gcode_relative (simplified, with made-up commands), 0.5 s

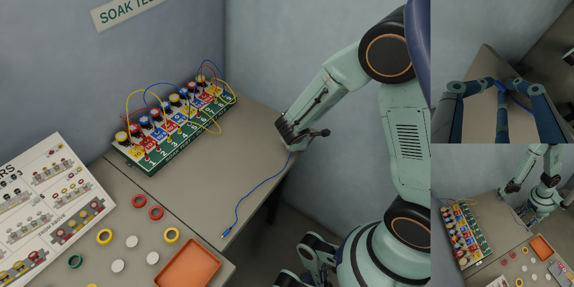R 324 -189 20, 7 -58 -81, -10 80 -59, 19, tips 0 -25 144, 12 7 146, -12 7 146. Base. Camera 119 489 781, 43 -49 -76, -77 -64 -3

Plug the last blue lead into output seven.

G91 G1 X0.7 Y3.3 Z1.1 A-16.6 B-2.2 C0.4 S18.4
M100 (thumb) 0.0 -0.2 2.6
M100 (index) 1.2 -0.1 1.8
M100 (middle) 0.7 0.0 0.6
